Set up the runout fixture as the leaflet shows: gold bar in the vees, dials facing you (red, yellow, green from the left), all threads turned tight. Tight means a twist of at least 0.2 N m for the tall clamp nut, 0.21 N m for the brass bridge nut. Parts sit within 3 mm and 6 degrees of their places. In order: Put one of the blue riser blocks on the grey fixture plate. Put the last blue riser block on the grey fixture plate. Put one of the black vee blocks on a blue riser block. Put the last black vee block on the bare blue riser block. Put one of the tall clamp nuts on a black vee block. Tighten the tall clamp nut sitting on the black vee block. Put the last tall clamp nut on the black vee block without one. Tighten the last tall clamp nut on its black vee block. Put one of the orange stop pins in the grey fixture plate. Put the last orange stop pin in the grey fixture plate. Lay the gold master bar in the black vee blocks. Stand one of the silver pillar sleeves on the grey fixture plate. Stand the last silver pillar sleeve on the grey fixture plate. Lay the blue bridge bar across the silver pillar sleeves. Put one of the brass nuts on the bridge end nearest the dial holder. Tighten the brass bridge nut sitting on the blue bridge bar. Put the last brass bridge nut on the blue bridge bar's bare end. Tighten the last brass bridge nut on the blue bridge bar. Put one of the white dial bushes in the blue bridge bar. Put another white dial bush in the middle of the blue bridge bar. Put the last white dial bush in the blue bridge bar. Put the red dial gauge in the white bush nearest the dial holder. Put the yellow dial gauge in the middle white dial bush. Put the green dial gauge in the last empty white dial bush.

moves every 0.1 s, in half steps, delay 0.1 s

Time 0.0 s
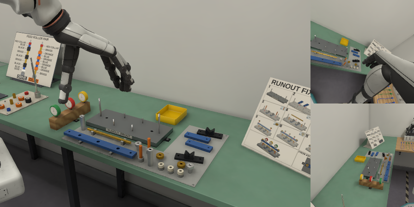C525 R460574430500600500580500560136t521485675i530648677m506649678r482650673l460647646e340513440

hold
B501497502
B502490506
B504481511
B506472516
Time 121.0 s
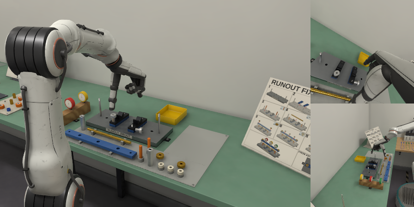C525 R473624523499600500565501576099t521485675i521648676m509562607r486557594l470555584e442539394

hold
hold
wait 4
R512498497498492496500t500512502i500495502
R526500495497484493500t500517502i500489502
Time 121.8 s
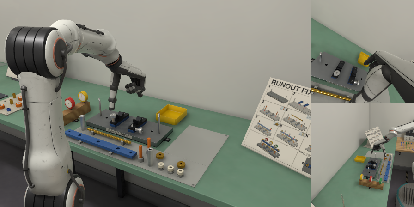C525 R473624523499600500565501576099t521485675i521648676m508562605r486557594l470555584e442539394

R541504494496476491500t500516501i500490501
R549514492493474490500t500511500i500490500
R545544494493476490500t500511500i500489500
R536576493496480491500t500513500i500488500
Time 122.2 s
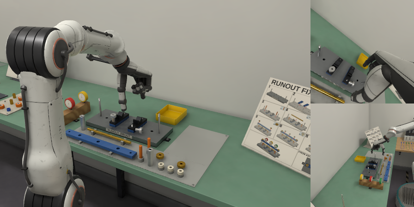C525 R481625523506600496551500586073t521504677i521635678m508562605r486557594l470555584e442539395

R524586494498486494500t500512500i500488500
R512576497t500509500i500489500
R504560498502498499500t500509500i500488500
R501544497t500508500i500488500
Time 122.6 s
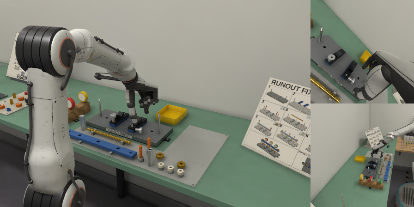C525 R487641522510599494541501591053t521517677i521621678m508562605r486557594l470555584e445540401

R500524496t500508500i500488500
Rt500509500i500488500
Rt500510500i500488500
Rt500504500i500494500
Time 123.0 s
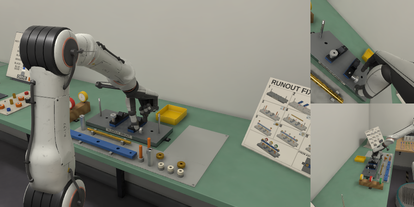C525 R487649522511599495541501591032t521529677i522604678m509562605r486557594l470555584e445540402

Rt500504500i499496500
Rt500502499i500496499
Rt500502500i499498500
Rt500503499i500496499
Rt501508498i501492498m500500497r500500497l500501497
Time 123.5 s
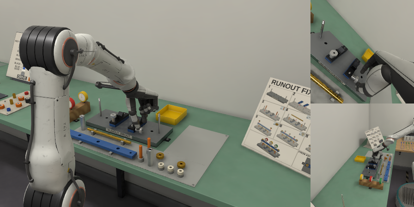C525 R487649522511599495541500591021t521536677i521596678m509562605r486557594l470555584e445540402

Rt500501500i500501500m500500501r500500501l500500501
Ri500503501r500500501l500500501
Ri499504501m500500502
R499500498499500498500
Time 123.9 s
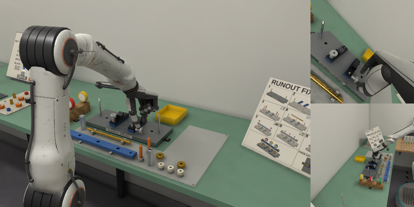C525 R487649522511599495541500591019t521538676i522595678m509561606r486557594l470556585e445540402

R499512498t500499500
R497524499498502496500
R499528498
R499524498
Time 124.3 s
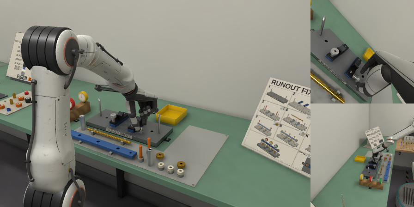C525 R487652522512599494541501591020t521538676i522596678m509561606r486557594l470556585e445541404

R499518498
R499514498500500500500
hold
hold
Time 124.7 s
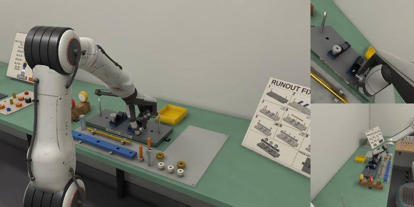C525 R487657522513599493542501591020t521537676i522596678m509561606r486557594l470556585e446541406

hold
Rt500504500i500495500
hold
Rt500504500i500495500
Rt500504500i500495500
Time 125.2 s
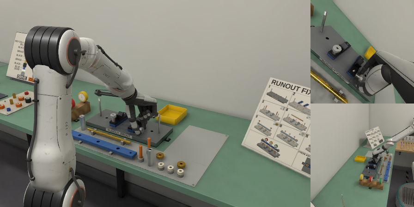C525 R487657522513599493542501591015t521540676i522592678m509561605r486557594l470556585e446541406

Ri501495500
Rt500503500i501494500
Ri500496499
Rt500508498i500492497m500500497r500500497l501500498
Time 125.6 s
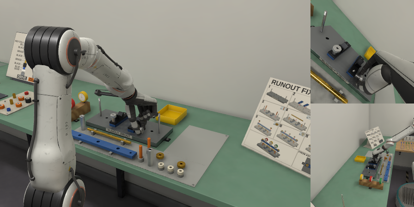C525 R487656522513599493542501591011t522543677i522588679m509561605r486557594l470556585e446541406

Rt501514496i501487496m500499495r500500496l501501496
Rt502515496i502487496m500500495r500500496
R502488499t501516496i502486496m500500495r500500496l501501496
R502470499m500500495r500500496l501501497
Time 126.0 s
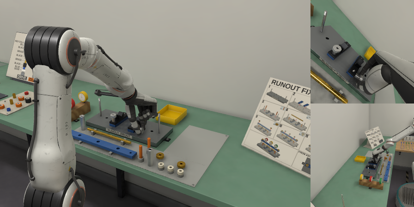C525 R487656522513599493542501591008t521544676i522586678m509561601r486557590l470556581e446541406

R507448497m500500496r500500496l500501497
R517426495t502515496m500500496r500501496l500500497
R537414495500502500500m500500496r499501496l500501497
R558420493m500500496r499501496l500501497
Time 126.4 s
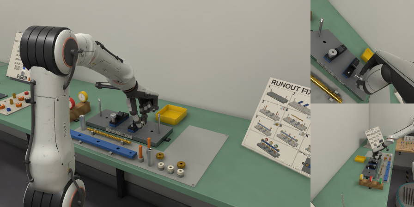C525 R488646522513599494542500591008t521545676i522586678m509562596r486558585l470557577e445540402

R577436491501504502500m500500496r499501497l500501497
R589452490501504502500
R597466489500504500500m500502498r500502498l500501498
R599480488500504500500
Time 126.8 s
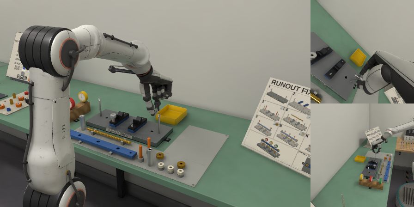C525 R504632520512599494544500590008t521545676i522586678m509562591r486559581l469559573e447540401

R600496490500506500500
R600510490
R596526490501504497500
R589542488501504497500
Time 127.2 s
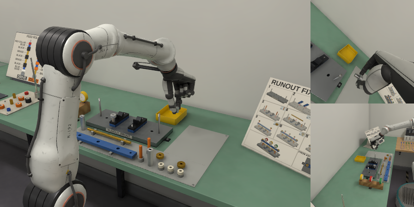C525 R526631519510599493546501589009t521545676i522586678m509564590r486560580l469560572e454542407

R579558491501504497500
R569574493502504499500
R551578493
R533576495501502497500
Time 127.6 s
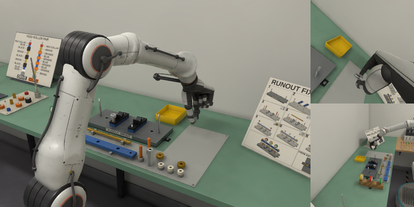C525 R544643517509599493549502587009t521545676i522586678m509564590r486560580l469560572e464546414

R517568495
R506554498
R499534498
R497514499
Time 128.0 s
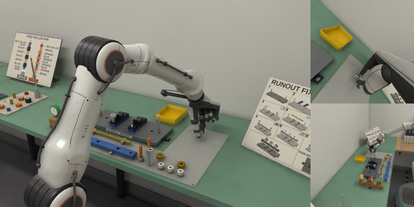C525 R549658517509599493550502587009t521545676i522586678m509564590r486560580l469560572e469550419

hold
hold
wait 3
R498498501
hold
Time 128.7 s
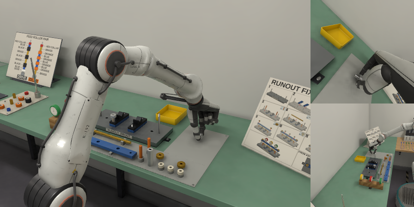C525 R549660517510599493550501587009t521545676i522586678m509564590r486560580l469560572e469550419

hold
hold
R497498499501502497500
R497500499498506496500
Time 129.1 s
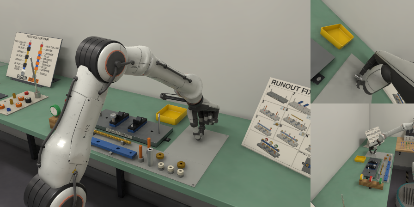C525 R549660517510599493550501587009t521545676i522586678m509564590r486560580l469560572e469550419

R498502501
R498504501
R499504498
R499502498
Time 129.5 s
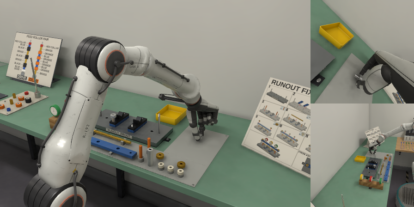C525 R549661517512599492552501585009t521545676i522586678m509564590r486560580l469560572e469550420

R499502498
hold
hold
R499498498
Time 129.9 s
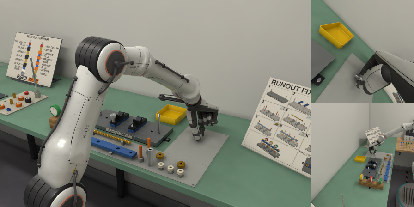C525 R549661517512599492552501586009t521545676i522586678m509564590r486560580l469560572e469550420

hold
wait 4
Rt501508498i501493498
Rt500499500i500499500
Ri500501500
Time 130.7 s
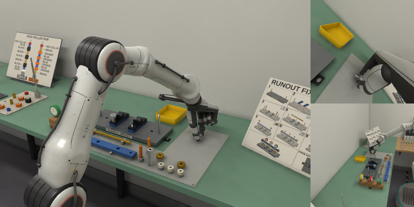C525 R549661517512599492552501586010t521544677i522587678m509564590r486560580l469560572e469550420

Rt500499500i500501500
Rt500498500i500502500
Rt500497500i499503500
Rt500495500i499506500m500498504r500500504l501498504
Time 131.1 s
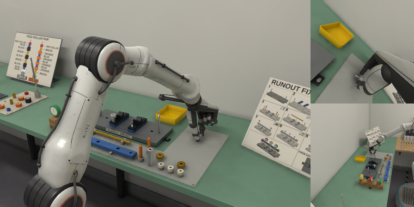C525 R549661517512599492552501586013t521542677i522589678m509564590r486560580l469560572e469550420

Rt500497500m500499505r500498505l500498504
Rm500499511r500496506l501497508
Rr500498508l500499505
R499486498t500499500i500500499m499501506l501500504
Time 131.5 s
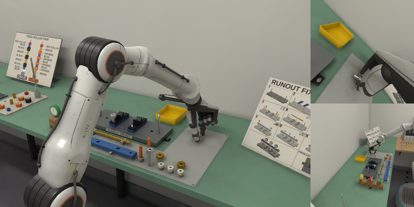C525 R549661517512599492552501586019t521538677i521595679m509562596r486558585l469557577e469550420

R499462498m499500503r500501505l501500502
R501452497505500507500m499500503r500500503l501500502
R504462494510500518500m500500503l500500502
R508476492515500526500m500500502r500500502l500500502
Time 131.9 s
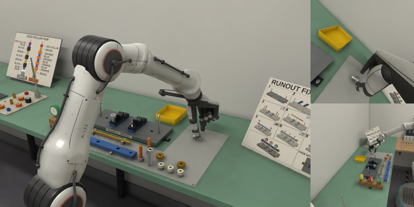C525 R549655517510599494552500585020t521537677i521595678m509562603r486557592l470556582e468549418

R510484493517500530500r500500501l500499502
R508490492518500532500m500500501
R508496492520500531500l501499501
R508498492520500531500
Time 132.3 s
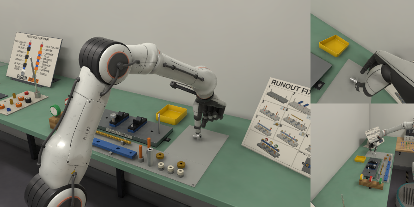C525 R549651517489599505552501586020t521537677i521596678m509562605r486557594l469556584e473550416

R508500494520500533500
R508502494519500533500
R508504492518500532500
R506506493520500531500
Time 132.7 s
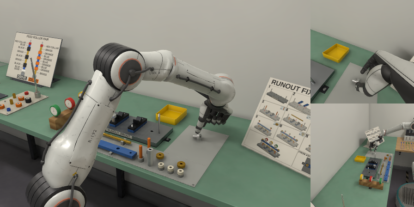C525 R550651517467593518551502586020t521537677i521596678m509562605r486557594l470555585e481554416

R506508493520500531500
R507508495519500529500
R507510495515500526500
R504512494513500521500
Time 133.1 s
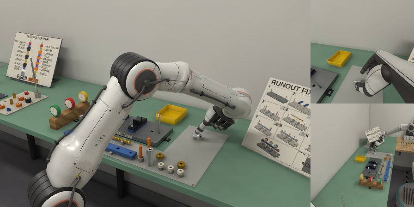C525 R550652516447580530550501586020t521537677i521596678m509562605r486557594l470555585e491561417

R500514496511500515500
R499512498507500510500
hold
R499502498
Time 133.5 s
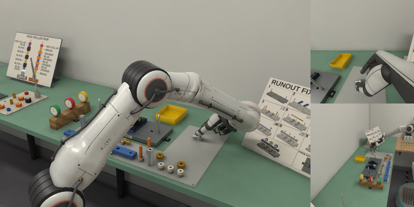C525 R551654516438570535550500587020t521537677i521596678m509562605r486557594l470555585e496566417

hold
hold
hold
R492510497500504500500
R490524496500506500500
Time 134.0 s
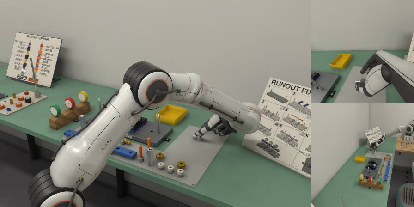C525 R551654516438570535550501587020t521537677i521596678m509562605r486557594l470555585e497566417

R492528497
R497524499499502498500
R498518501
R497512499
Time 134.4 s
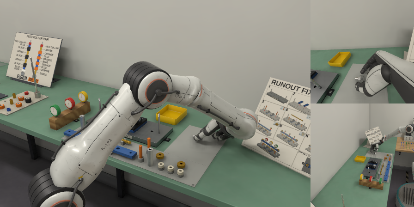C525 R550660516439570537553501585020t521537677i521596678m509562605r486557594l470555585e497566418

R499506498
hold
hold
Rt500503500i500499500
Rt500505500i500496500m499500500
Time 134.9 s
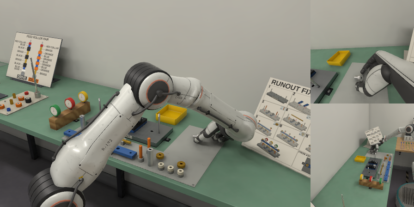C525 R550662516440571537553501585020t521537677i521596678m509562605r486557594l470555585e497567418

Rt500505500
Rt500505500i500496500
Rt500504500i501496500
Rt500504500i501496500
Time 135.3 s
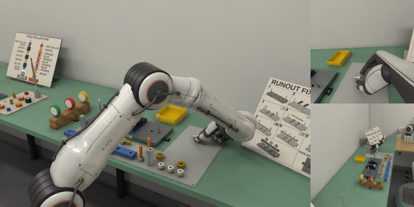C525 R550662516440571537553501585012t521543677i522592678m508561605r486557594l470555585e497567418

Rt500504500i501496500
Rt500502499i500499499
Rt500506498i500494498m500500498r500501497l500501498
Rt501511497i501490497m500500495r500500496l501500496
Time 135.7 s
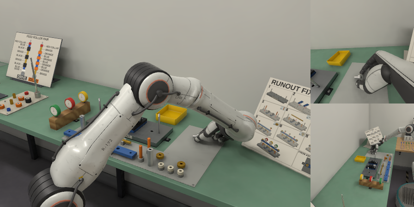C525 R550662516440571537553501585009t521545677i523590678m508562605r486557594l470555585e497567418

R497496499i500491498m501500495r500500496l501501496
R497478499t501505499i500496499m501500495r500500496l501501496
R496454500m500500496r500500496l501501496
R489426500502496495500t501506498i501494498m500500496r500500496l500501497
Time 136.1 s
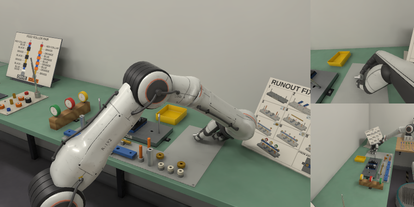C525 R550659516440570537553501585008t521546676i522590678m509562599r486557588l470557579e496566418

R481412502506494489500m500500496r499501496l500501497
R473424503507492486500t501508498i501493498m500500496r499501496l500501497
R471446504507490486500t501509498i501492498m500500496r500501496l500501497
R471456504507490486500t501511497i501490497m500501496r500501497l500501497
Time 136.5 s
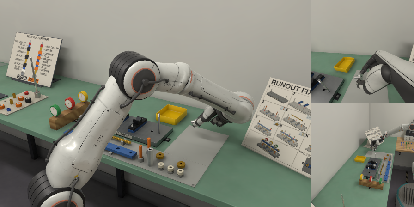C525 R546643516444574538549493587008t521546676i523589677m509562593r486558583l470558575e489558414

R472460501507490486500t501509498i501492498m500501497r500502498
R470464502507490486500t501505499i500495499m500502498r499502498
R469472504507490486500m500501499r499502499
R469474504507488486500
